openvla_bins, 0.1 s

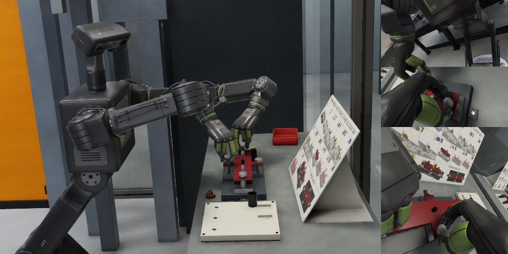R 120 106 1797, 8 95 29, 66 17 -73, 16, tips 14 31 124, 24 63 125, 6 62 125, -10 41 57, -21 41 51. L 186 68 1906, 6 96 28, 78 -23 59, 16, tips 14 -31 124, 24 -64 125, 5 -60 125, -10 -41 57, -22 -41 52. Base. Camera 703, -7 -96 -28

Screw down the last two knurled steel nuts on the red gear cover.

128 128 128 128 119 125 47 128 126 128 128 131 128 128 131 128 128 128 128 128 128 128 128 128 128 127 118 126 44 128 131 128 128 126 128 128 126 128 128 128 128 128 128 128 128 128 128
